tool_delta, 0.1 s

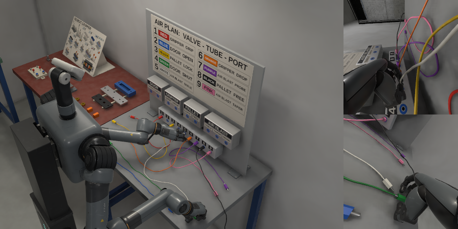R 107 1486 1055, 0 100 1, 87 0 49, 14, tips 17 25 107, 26 67 109, 6 44 75, -13 40 67. L 50 1401 1524, 64 53 56, -73 19 65, 0, tips 18 -36 106, 25 -55 108, 6 -44 75, -13 -40 66. Base. Camera 1485, 0 63 77, 100 0 0

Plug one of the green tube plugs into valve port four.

R500500503500500500501t499500500i500500500m500500500r500500500 L493501510500500500500t500495499i500504498m500500497r500500497 B500500500
